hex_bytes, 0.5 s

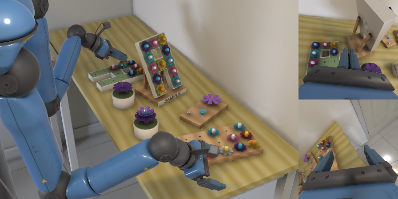R 177 793 825, 69 65 30, 5 38 -92, 94. L -124 773 1480, 78 59 22, 27 -1 -96, 9. Base. Camera 922, -1 55 83, 100 2 0

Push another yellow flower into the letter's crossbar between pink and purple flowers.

80080080080080080000071D5CB83397E816704E7D800800800
